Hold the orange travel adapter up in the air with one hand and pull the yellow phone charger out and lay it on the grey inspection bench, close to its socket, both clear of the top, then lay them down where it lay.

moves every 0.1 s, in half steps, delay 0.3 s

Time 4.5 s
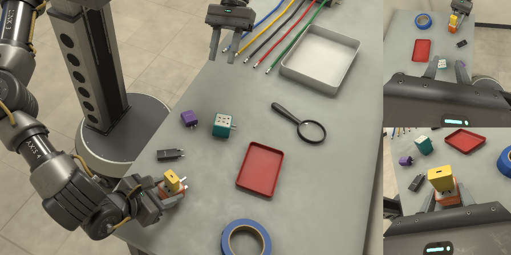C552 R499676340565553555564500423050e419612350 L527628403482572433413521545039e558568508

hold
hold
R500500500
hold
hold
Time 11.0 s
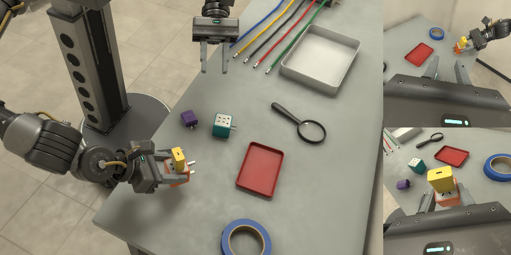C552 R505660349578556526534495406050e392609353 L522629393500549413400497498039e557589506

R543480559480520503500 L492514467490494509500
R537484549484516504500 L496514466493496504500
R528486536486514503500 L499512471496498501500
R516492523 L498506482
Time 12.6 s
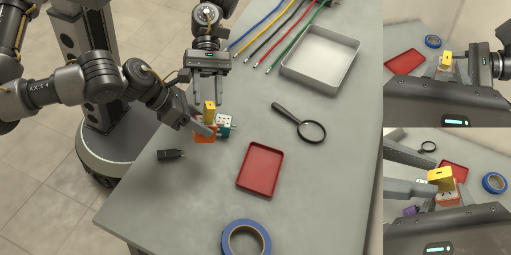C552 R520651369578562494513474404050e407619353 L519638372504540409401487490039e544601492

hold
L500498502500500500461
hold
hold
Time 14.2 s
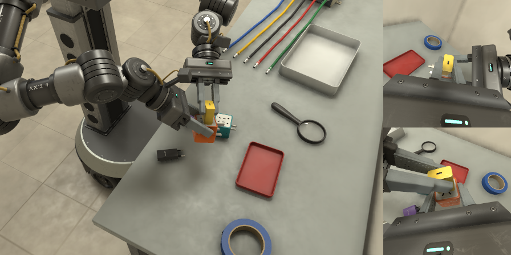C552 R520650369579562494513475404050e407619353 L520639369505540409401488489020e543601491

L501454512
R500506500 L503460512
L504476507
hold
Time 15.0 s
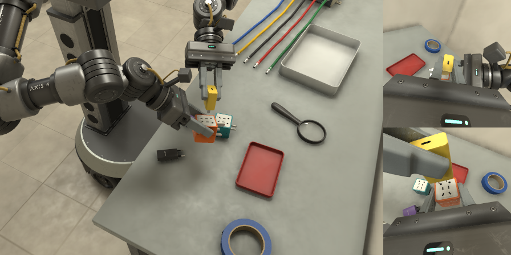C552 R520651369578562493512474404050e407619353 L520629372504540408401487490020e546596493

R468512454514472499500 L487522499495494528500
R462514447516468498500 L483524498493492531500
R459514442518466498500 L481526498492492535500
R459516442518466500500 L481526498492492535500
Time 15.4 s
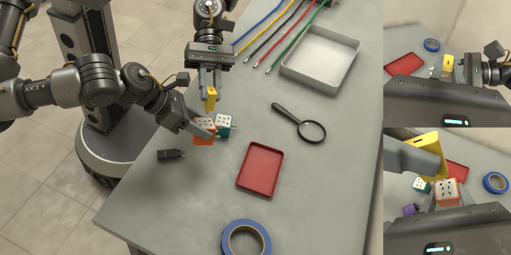C552 R518652365578562501519478404050e401615353 L519631372503539408403479488020e545600493

R459516442516466500500 L484528500493490537500
R457518443516464500500 L484526500491490537500
R457526443518466500500 L483528498491492537500
R460534446518468500500 L483528498493492537500
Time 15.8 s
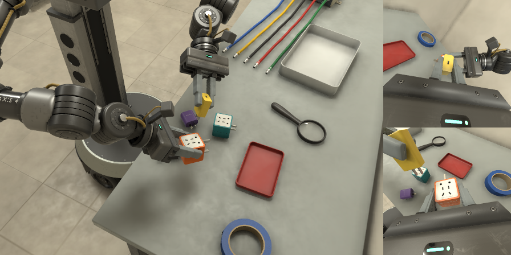C552 R510655354575560527541489410050e397610352 L516636371500535406411457484020e543611495

R470550462514476499500 L483526498492492535500
R482562478508484500500 L485524499492492533500
R492566492502490501500 L485522499493492531500
R497558497 L487518499494494526500
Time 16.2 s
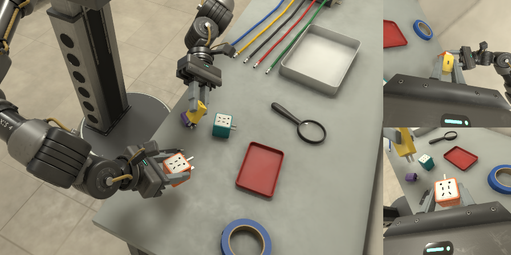C552 R501661343568555550560498420050e410610349 L513642371497529404426435482020e539622497

R498544500 L490514500495494522500
R499532502500500500524 L494512501496496517500
R500518502 L494508501
L498502500499498504500
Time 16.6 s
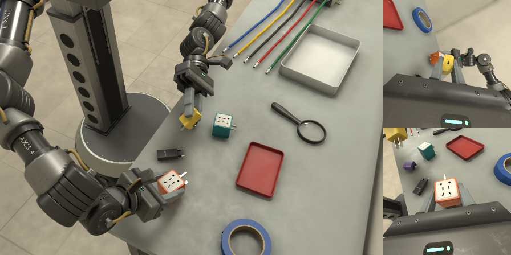C552 R499673340564553555565500424050e419612350 L510647370496524403441421482020e534629498

hold
hold
hold
hold
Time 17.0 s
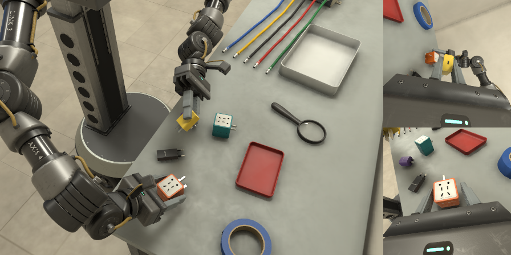C552 R500676341564553555565500424074e421613350 L509648370497523403447417482020e533632498

hold
R482482486 L496504501498500507500
R464462470e483464488 L492510500496498516500
R452436462e467444483 L490516500495494522500
R454422470e449434486 L489518499496492524500
R466424504500502500500e417452496 L490516500495494522500
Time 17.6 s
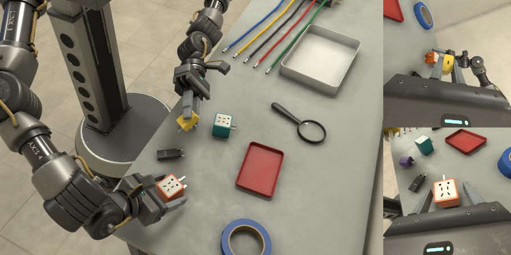C552 R498674339565553555565500424074e419610349 L509649370496522403450415483020e532633499

R481434542500504498500e391468508 L492514500495496520500
R492442570497506497485 L492510502496496517500
R499444587497508497500 L492510502498496515500
R503448596499508496500 L496508501499496511500
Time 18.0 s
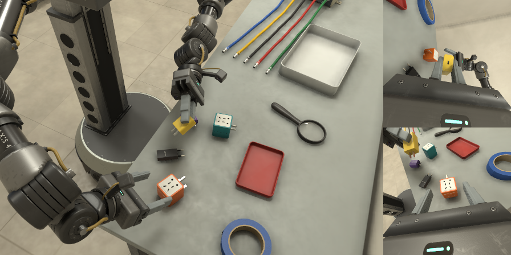C552 R490661336565553554564500423074e404601348 L507652370497518402464408484020e527639500

R505454596499508496500
R510466582501506494500
R519484567501504496500
R519496545
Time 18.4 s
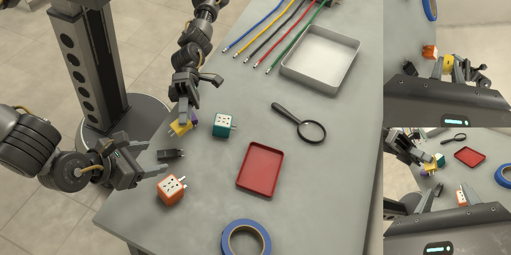C552 R489650353568553550560497420059e387590351 L506654370498516401473405485020e524641500

R512500522
hold
hold
hold
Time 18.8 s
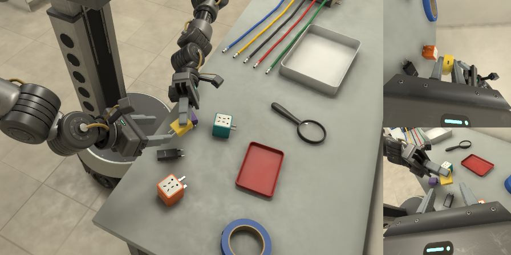C552 R492647364571552548558496419059e385588351 L506654370498516401473405485020e524641500

hold
R519514512
R536526522502498500500
R545530530
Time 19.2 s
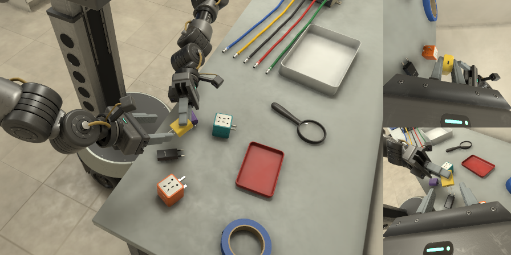C552 R492647365571552548558496419059e385588351 L506654370498516401473405485020e524641500

R541526525
R532522523
R523516517
R513510509
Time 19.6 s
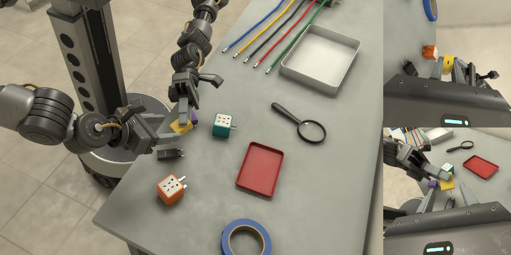C552 R499652369570551549559497419059e391599351 L506654370498516401473405485020e524641500

hold
hold
R499498502500500500460
R499498502500500500460
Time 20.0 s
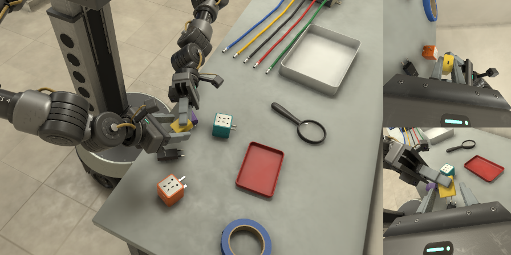C552 R503655371570551549559497419059e393603351 L506654370498516401473405485020e524641500

R500500500500500500460
R502500500500500500460
R500500500500500500490
R500500500500500500490
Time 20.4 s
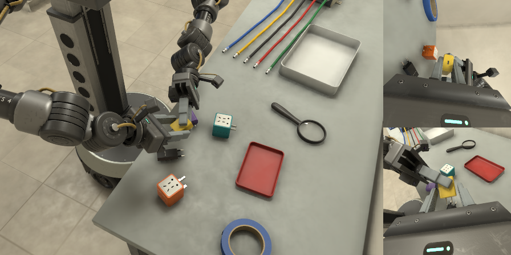C552 R503655371570551549559497419037e393603351 L506654370498516401473405485020e524641500

R500500502500500500490
hold
hold
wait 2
L500498500498500500519
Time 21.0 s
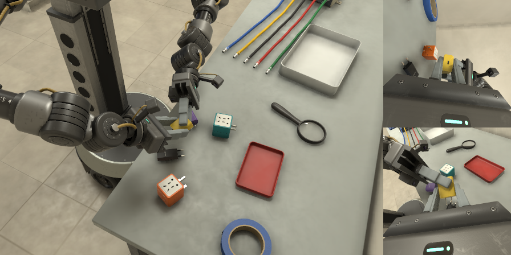C552 R503655371570551549559497419036e393603351 L506654370498517401473405485020e524641500

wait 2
R498500500500500500500
hold
R500498500
L499498515
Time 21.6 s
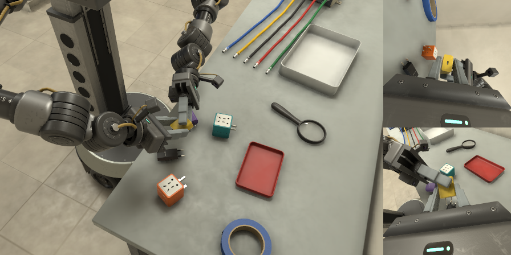C552 R503655372570551549559497419036e393603351 L506654370498516401473405485039e524641500

L501494539
R493502489499500502500 L504490565
R481504472498502507500 L506484585e551514572
R465508449495504512500 L513482594e555510579
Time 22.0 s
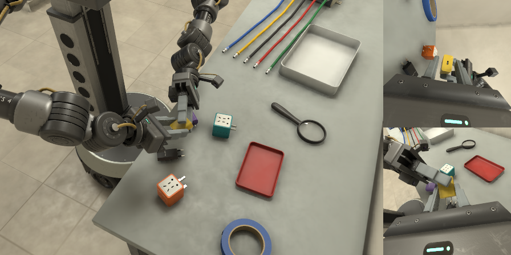C552 R503655371570551549559497419036e393603351 L506654372498516401473405485039e526642502

R451514428492508516500 L517480595500502500500e553508582
R441518410488508519500 L519480586
R434518401487508522500 L519480576
R434526399487508524500 L518482564
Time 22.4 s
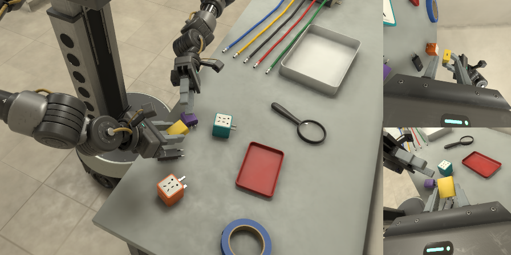C552 R498656364568556547558498418036e391598350 L507651388498516401473405485039e535645517

R435538405489508523500 L513486552
R445556421490508519500 L509492537500500500540
R461572444493506514500 L505496519500500500540
R480578468 L501498506500500500540
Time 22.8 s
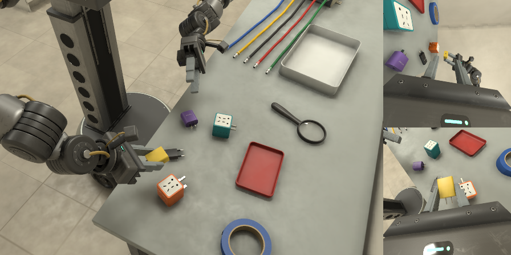C552 R486661345562569538553499415036e390594350 L511647402498516401473405485039e541645529

R492572485497502505500 L500500500500500500540
R497558497 L500500500500500500540
R500542500498500500500 L500500500500500500535
R500526502500500500523
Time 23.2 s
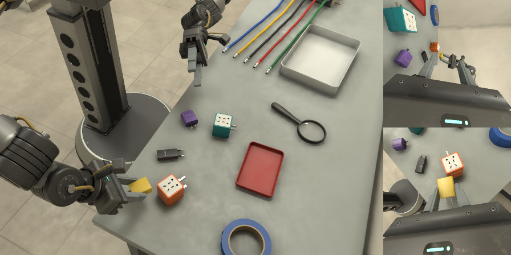C552 R479674335557575534550500414036e394600350 L512646406498516401473405485068e542645532

hold
hold
R500500500
hold
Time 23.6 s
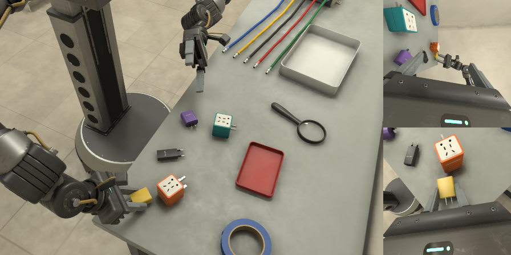C552 R479682335557576533550500413036e395604350 L512646406498516401473405485110e542645532

hold
hold
hold
R484478492
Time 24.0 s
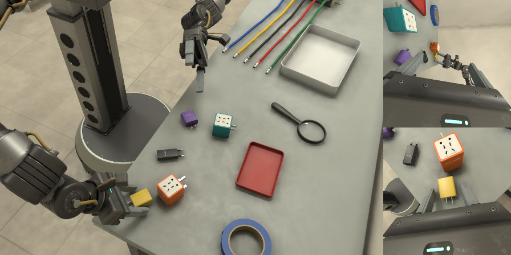C552 R479682335556576533550500413059e395604350 L512646406498516401473405485110e542645532

R469452483
R456428474
R455416476500500500540
R459416477500500500540
R467422481500500500540
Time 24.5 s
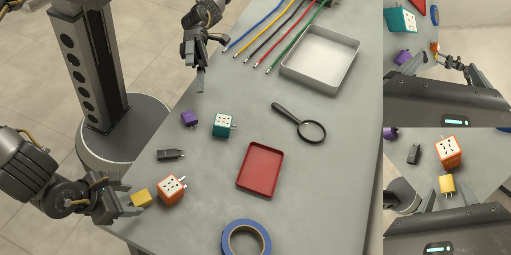C552 R474674332556576533550500413059e392598350 L512646406498516401473405485110e542645532

R474434486500498500540
R479448491500498500540
R488468495502500500540
R495488497502500500528
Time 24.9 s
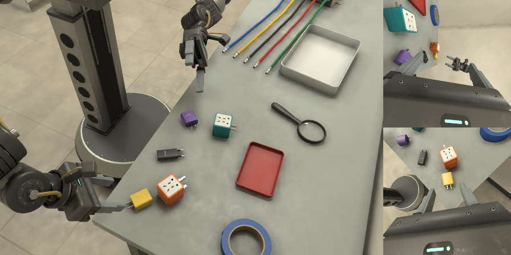C552 R467659328556576532550500413067e386587351 L512646406498516401473405485110e542645532

hold
hold
hold
R500498502
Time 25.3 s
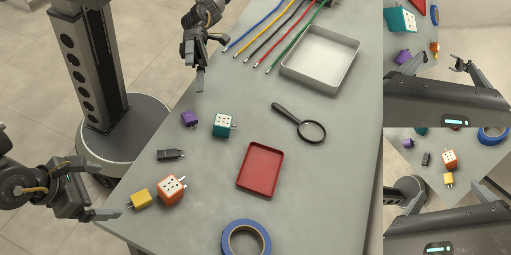C552 R465655327556576533550500413109e385585351 L512646406498516401473405485110e542645532

hold
hold
hold
hold
hold
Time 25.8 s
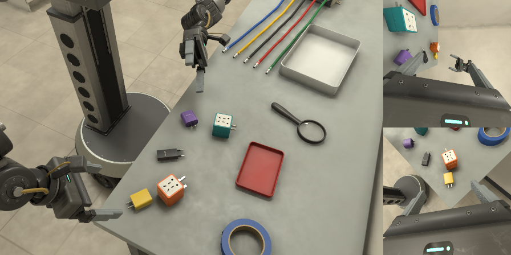C552 R465655327556576533550500414109e385585351 L512646406498516401473405485110e542645532

hold
hold
hold
hold
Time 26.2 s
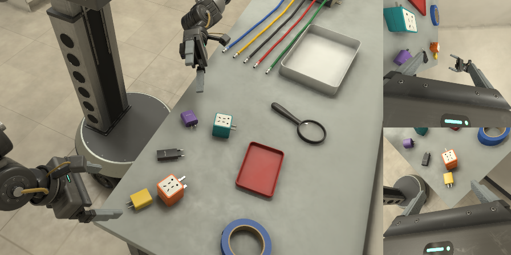C552 R465655327556576533550500414109e385585351 L512646406498516401473405485110e542645532

hold
hold
hold
hold
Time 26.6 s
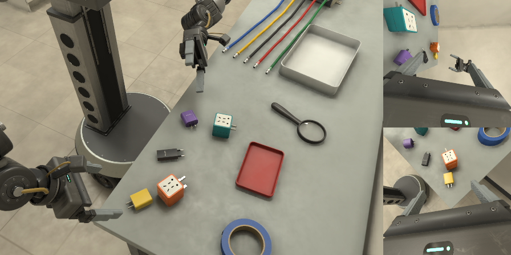C552 R465655327556576533550500414109e385585351 L512646406498516401473405485110e542645532

done
